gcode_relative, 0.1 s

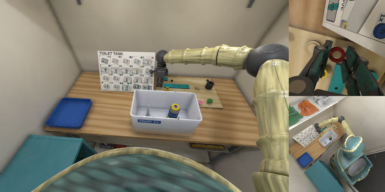R 820 84 62, 1 -1 -100, 99 15 0, 30. Base. Camera 126 20 702, 63 17 -75, 26 -97 0

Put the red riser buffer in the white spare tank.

G91 G1 X-8.0 Y1.4 Z21.1 A0.0 B-0.1 C-3.2 S20.9
